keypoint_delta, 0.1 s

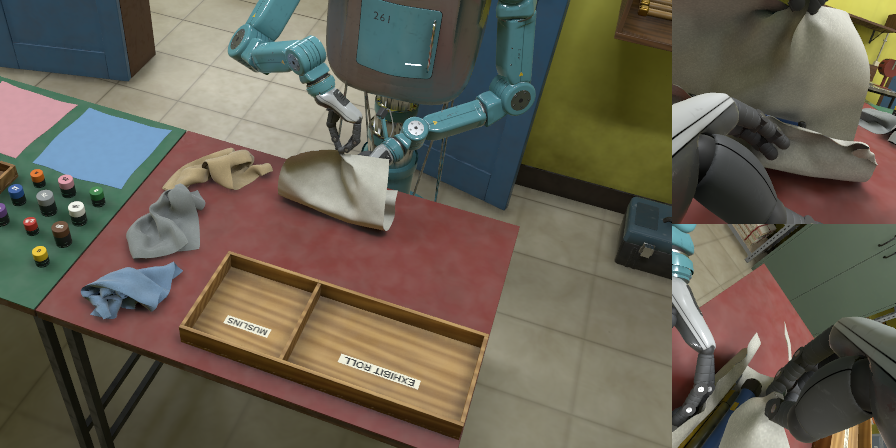R 75 1087 1344, -8 97 -22, 94 0 -35, 0, tips 15 43 122, 21 57 125, 4 52 122. L 80 1232 1405, -88 48 -2, 7 17 98, 73, tips 15 -3 125, 21 -91 126, 4 -91 125. Base. Camera 2025, 4 70 71, 100 -6 0

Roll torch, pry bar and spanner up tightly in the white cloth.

R501501502499500499499500499t503513494i499489496m500500500 L500500500500501504500499496t500500500i500500499m500499500 B500500500
